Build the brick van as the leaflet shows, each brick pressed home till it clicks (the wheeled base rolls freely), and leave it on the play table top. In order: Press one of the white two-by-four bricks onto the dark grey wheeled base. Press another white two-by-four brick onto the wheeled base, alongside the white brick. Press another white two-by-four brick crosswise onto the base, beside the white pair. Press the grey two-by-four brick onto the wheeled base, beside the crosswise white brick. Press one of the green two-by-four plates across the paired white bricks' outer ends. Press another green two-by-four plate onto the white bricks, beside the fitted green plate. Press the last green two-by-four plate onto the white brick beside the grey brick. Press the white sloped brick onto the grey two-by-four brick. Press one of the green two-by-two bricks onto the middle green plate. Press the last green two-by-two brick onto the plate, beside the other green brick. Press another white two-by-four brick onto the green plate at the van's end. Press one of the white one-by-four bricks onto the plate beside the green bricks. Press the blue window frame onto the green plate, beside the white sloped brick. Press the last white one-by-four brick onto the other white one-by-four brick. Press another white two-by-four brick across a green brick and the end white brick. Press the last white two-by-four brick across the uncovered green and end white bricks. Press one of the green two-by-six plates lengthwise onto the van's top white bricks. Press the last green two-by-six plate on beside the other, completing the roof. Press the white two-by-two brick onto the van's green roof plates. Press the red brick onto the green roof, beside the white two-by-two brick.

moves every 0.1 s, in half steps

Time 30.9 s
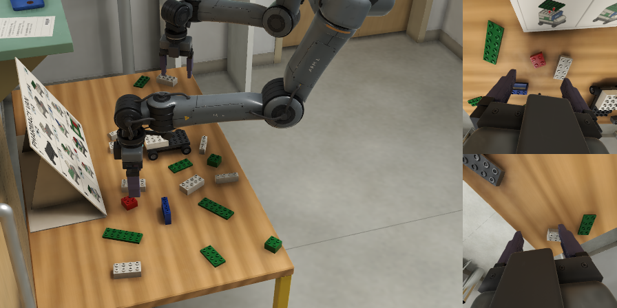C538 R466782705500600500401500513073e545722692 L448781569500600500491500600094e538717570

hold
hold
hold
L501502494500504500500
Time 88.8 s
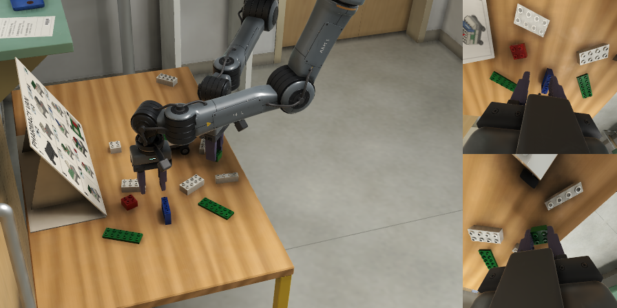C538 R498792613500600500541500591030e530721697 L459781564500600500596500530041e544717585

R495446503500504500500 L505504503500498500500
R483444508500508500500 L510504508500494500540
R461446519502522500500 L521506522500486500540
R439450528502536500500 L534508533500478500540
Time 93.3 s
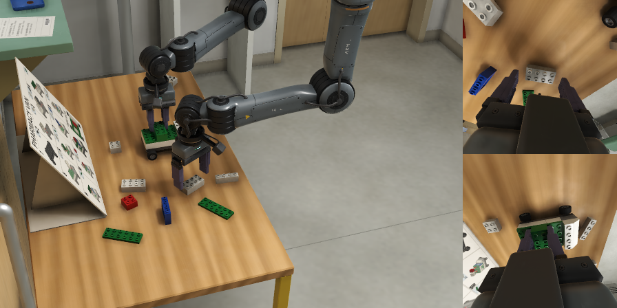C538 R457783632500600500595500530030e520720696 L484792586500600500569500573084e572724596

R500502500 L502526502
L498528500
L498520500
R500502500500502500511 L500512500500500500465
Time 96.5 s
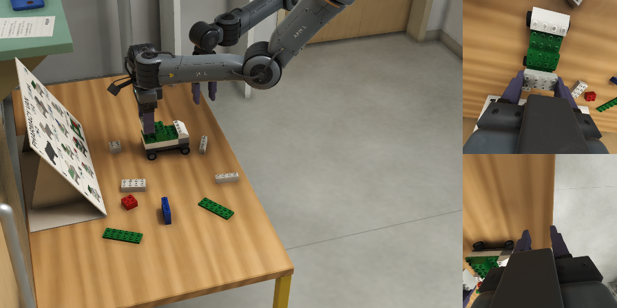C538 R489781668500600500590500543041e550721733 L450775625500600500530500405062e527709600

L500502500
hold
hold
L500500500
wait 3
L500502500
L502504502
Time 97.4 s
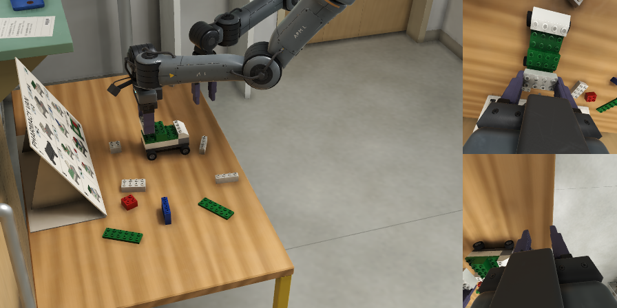C538 R489781668500600500590500543041e550721733 L450776625500600500530500405062e527709600

L502510502
L500518500
L500518500
L502514500
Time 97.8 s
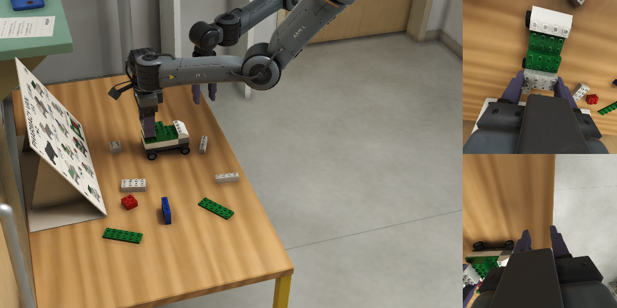C538 R489781667500600500590500543041e550721733 L450779625500600500530500405062e527709598

L502512502
L504512501
L502510502
L504510499
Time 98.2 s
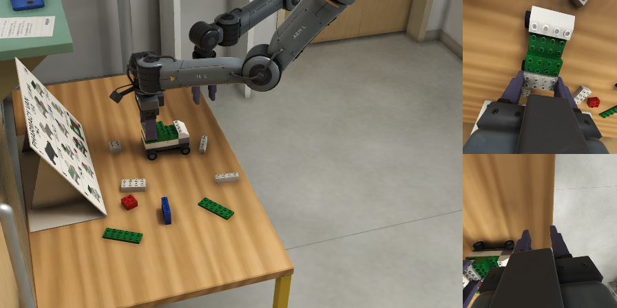C538 R489781668500600500590500543041e550721733 L451781626500600500530500405062e527709597

L506514499
L510520498
L518530496
L525540494
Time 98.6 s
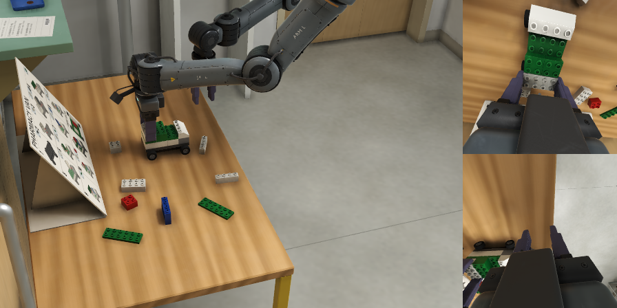C538 R489781667500600500590500543041e550721733 L451783626498600500530501405062e528710596

L523538495
hold
hold
hold
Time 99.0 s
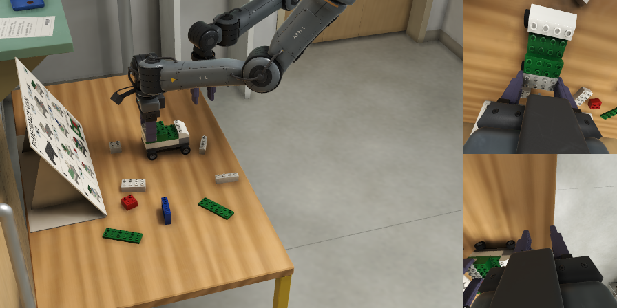C538 R488781667500600500590500543041e551721733 L451783626498600500530501405062e528710596

hold
L512520497
L504506499499500496511
L500502500
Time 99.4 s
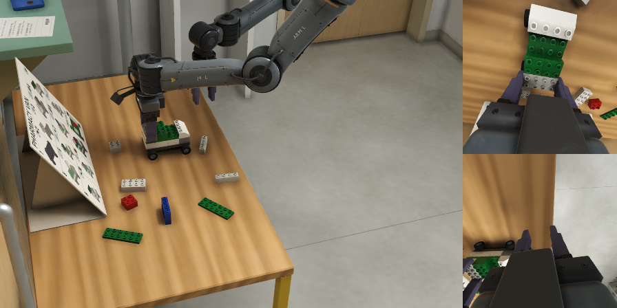C538 R489781667500600500590500543041e550721733 L451783626499600501530501405062e527710596

hold
hold
hold
hold
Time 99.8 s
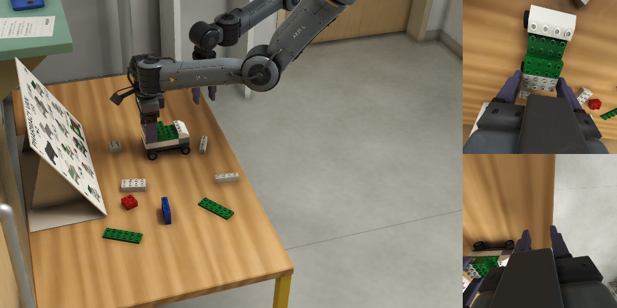C538 R489781667500600500590500543041e550721733 L451783626500600500530500405073e527709597

L500498500
R501500496500496500500 L500488500e506504507
R501502487500490500540 L500480500e509506512
R503502467500474500540 L501472496500496500500
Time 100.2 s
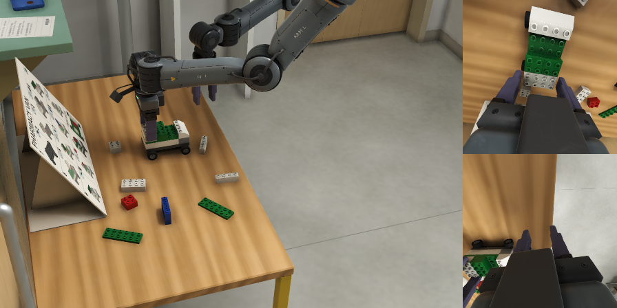C538 R489781667500600500589500545041e550721733 L451781626500600500530500405073e528710598

R504504444500456500540 L502466491500488500511
R503506423500440500540 L505470476500472500500
R505508411500428500532 L508476461500452500500
R508512408500426498500 L513484448500434500500
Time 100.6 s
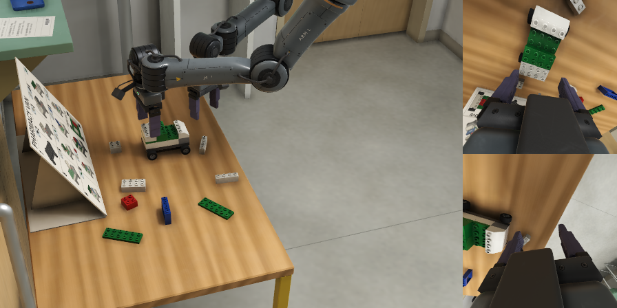C538 R490782653500600501566500575074e542723725 L452774622500600500545500411083e532712601

R507514412500430498500 L515490439500424498500
R506518425498440500500 L516496435500418498500
R503522442498452500500 L517498437500416500500
R502524463500468500500 L517502437498416500500
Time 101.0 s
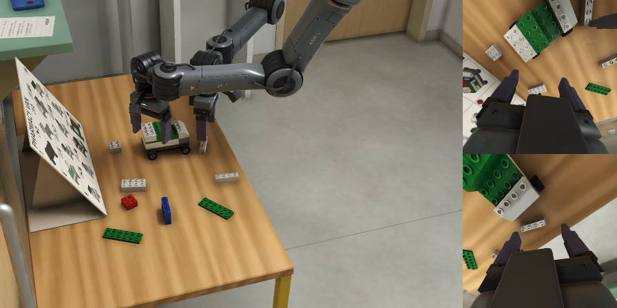C538 R492786634500600500517500598085e535724713 L456772607500600501591500459084e541717602

R501522477500482500500 L516506435498418500500
R502514489 L516510435500418500500
R501508496498498500500 L517514437500418500500
L516516435500418500500
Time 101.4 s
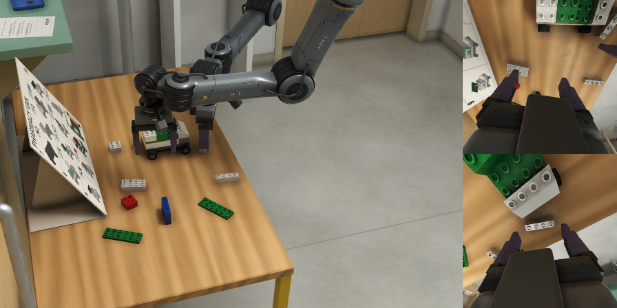C538 R492790630500600500509500600085e533723710 L459774592500600500597500523084e547719598

L516516435500418500500
L514516435498416500500
L515518437498416500500
L516520435500418500500
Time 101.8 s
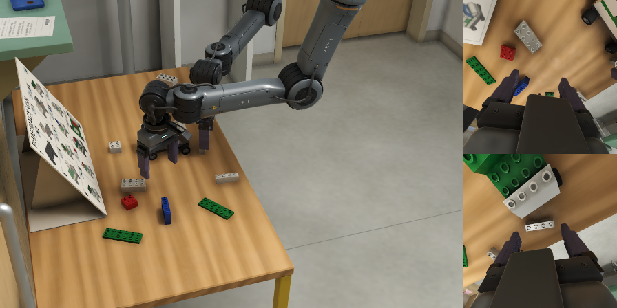C538 R492790631500600500509500600085e533723710 L463778578500600500564500577084e551720594

L516520435500418500500
L515518437500420500500
L514516442500424500500
L512516450500436500500
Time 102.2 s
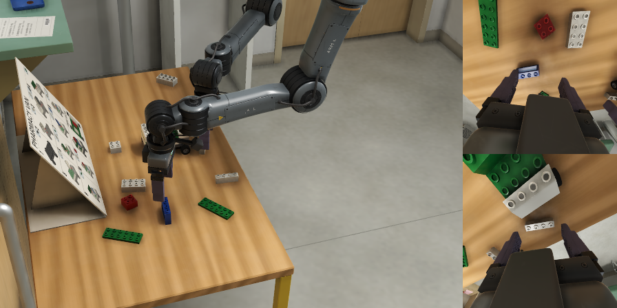C538 R492790631500600500509500600085e533723711 L466782564500600500507500600084e552720592

L510514461500450500500
L507512474498468500500
L505510487498482498500
L503506495500490498500
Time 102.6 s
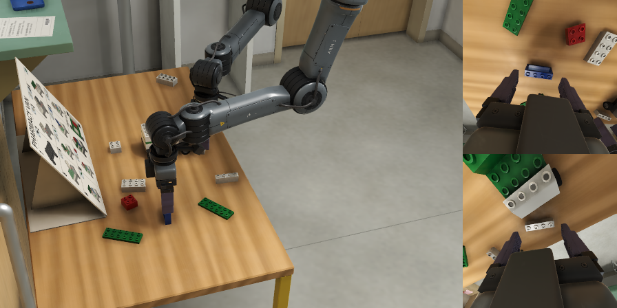C538 R492790631500600500509500600085e533723711 L468785558500600500479500598084e552720590

L500502498
hold
hold
hold
R500510500
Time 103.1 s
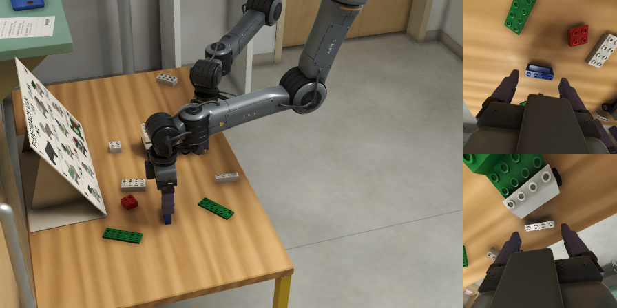C538 R492790631500600500509500600085e533723711 L468785557500600500477500597084e552720590

R498520500
R498526500
R500528500
R500522502
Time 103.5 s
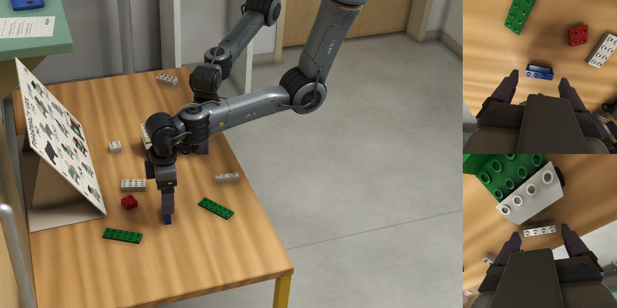C538 R492794631500600500509500600085e532723710 L468785557500600500477500597084e552720590

R500512500500500500465
R500506500
hold
hold
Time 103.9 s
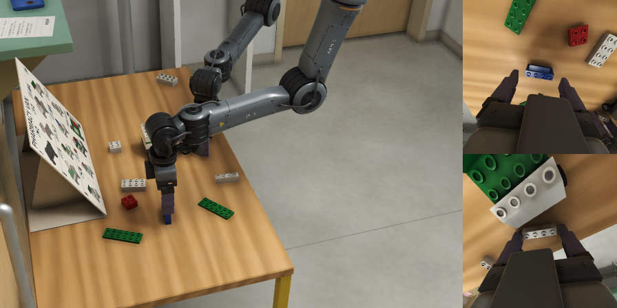C538 R492797631500600500509500600070e532723710 L468785557500600500477500597084e552720590

hold
hold
R500498500
R500488500
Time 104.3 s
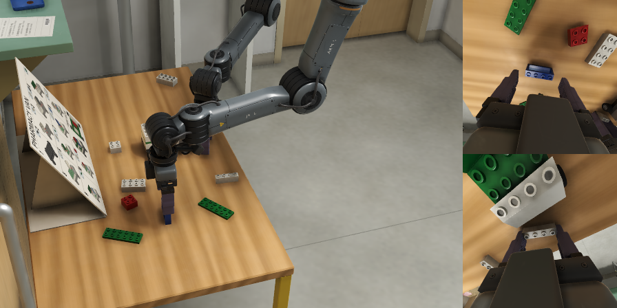C538 R492797631500600500509500600062e532723710 L468785557500600500477500597084e552720590

R500476500
R500464502
R500452502
R500446500
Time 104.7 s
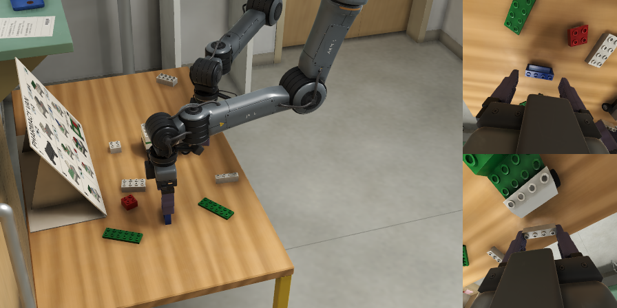C538 R492787631500600500509500600062e534724711 L468785558500600500477500597084e552720590

R498442498
R494444499502498500500
R488450501502494500500
R469462499500486500500
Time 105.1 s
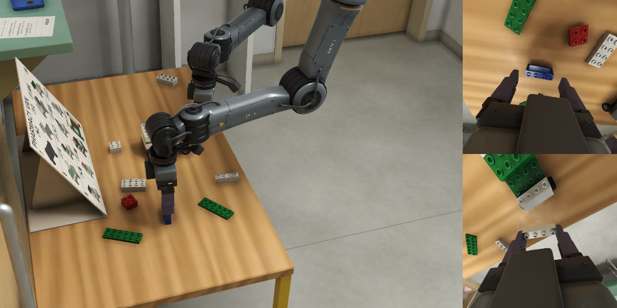C538 R490777631500600500507500600062e534723710 L468785557500600500477500597084e552720590

R449474499500476500500
R433486501500468500500
R424496500500466500500
R432502499500470500500
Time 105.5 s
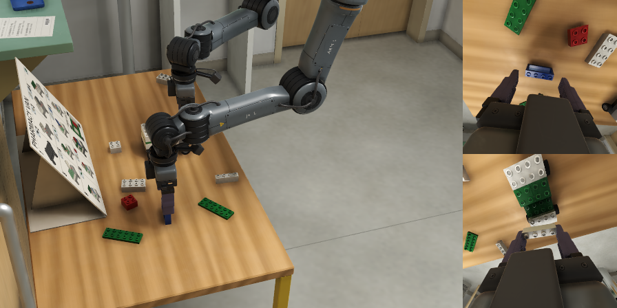C538 R477773631500600500485500599062e530722703 L468785557500600500477500597084e552720590

R445506500500474500500
R461508500500482500500
R476508501500490500500
R490506500500494500500
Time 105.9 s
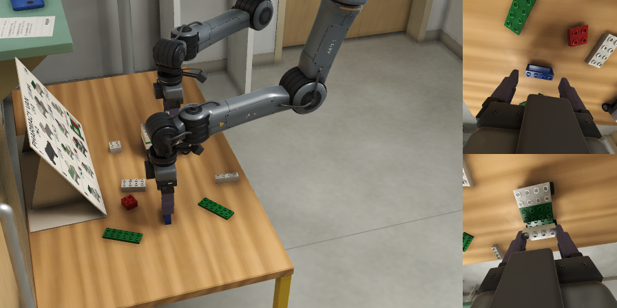C538 R467775631501600500470500595062e525721699 L468785557500600500477500597084e552720590

R496504501
hold
hold
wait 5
R500502498
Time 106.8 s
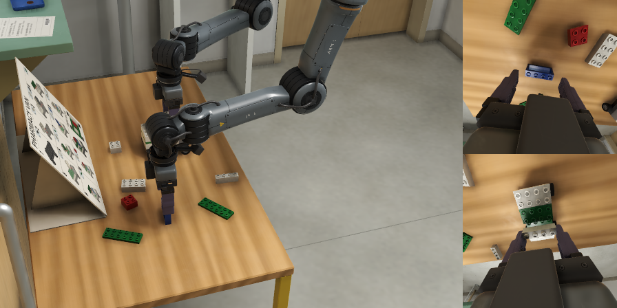C538 R467775631500600500469500595062e525721699 L468785557500600500477500597084e552720590

R500504498
R498510498
R498518500
R498520500
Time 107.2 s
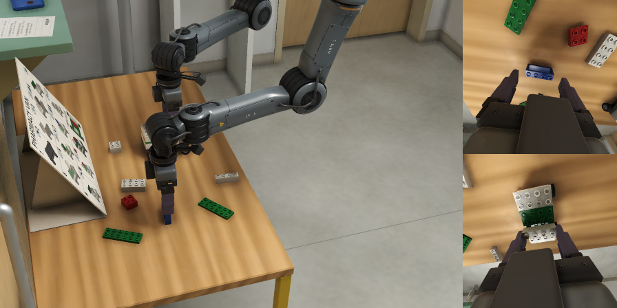C538 R466777631500600500469500595062e524721700 L468785557500600500477500597084e552720590

R498516500
R498512498
R498510498
R498510498
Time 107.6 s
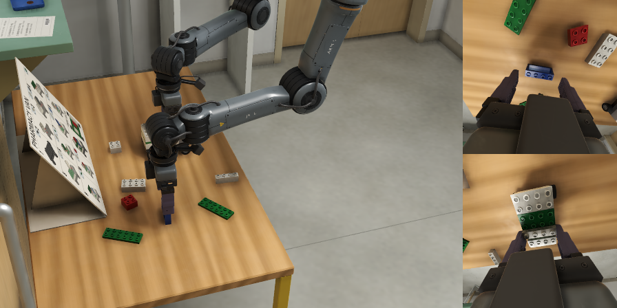C538 R466780631501600500469500595062e523721700 L468785557500600500477500597084e552720590

R498510500
R498512502
R501514506
R508522508500500500500
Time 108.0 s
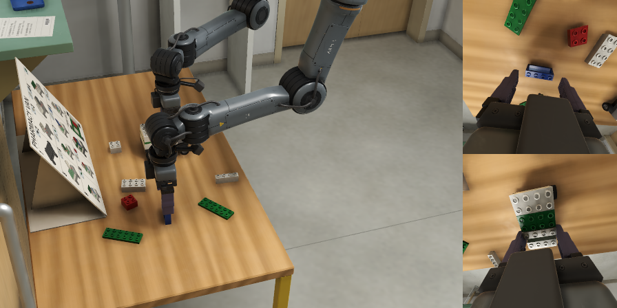C538 R465782630500600500469500595062e523721700 L468785557500600500477500597084e552720590

R511526512
R509524512
hold
hold
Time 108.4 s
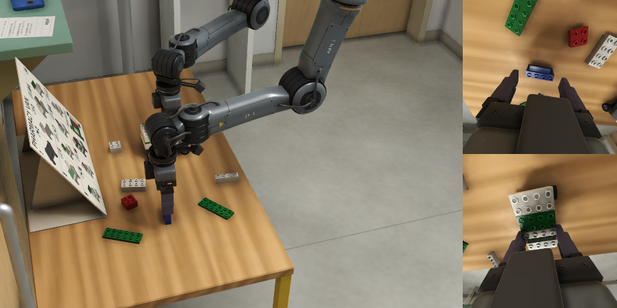C538 R466783630499600499469501595062e523721701 L468785557500600500477500597084e552720590

hold
hold
R504514507 L502508502
R500504502 L502516502
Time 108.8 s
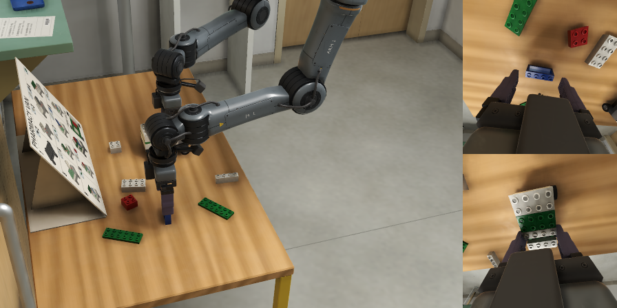C538 R466783630499600499469501595062e523721701 L468786557500600500477500597084e552720590

R500502500 L502520502
L500522500
L500524500
L500522500
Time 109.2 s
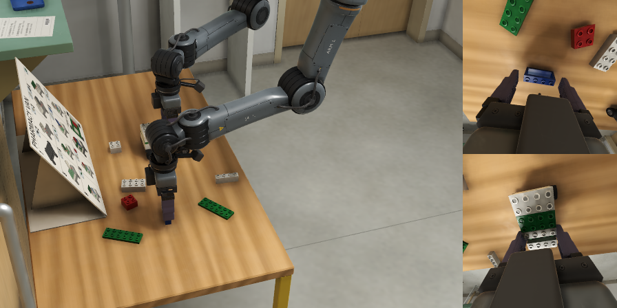C538 R466783630500600499469501595062e523721700 L468791557500600500477500597084e551720590

L502514500
R500502502502500500511 L500506498500500502465
L500504500
hold
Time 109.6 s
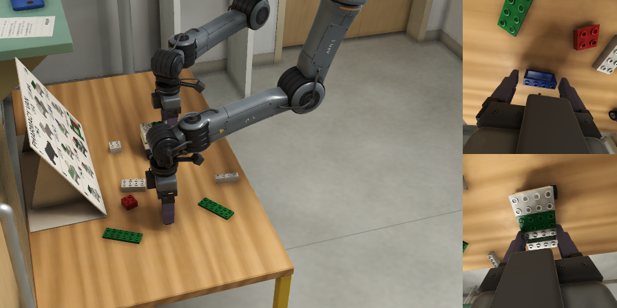C538 R466783630500600500469500595062e523721700 L468793557500600500477500597084e551720590

hold
hold
hold
R500498500 L500498500
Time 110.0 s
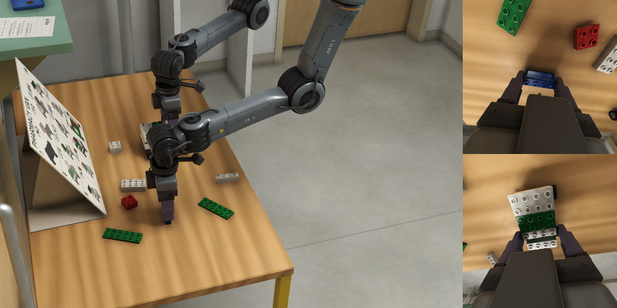C538 R466783631500600500469500595073e522721700 L468793557500600500477500597063e551720590

R500492500 L501484506
R500484500 L500470516
R502476500 L499462543500498500500
R500474500 L502458571500496498500
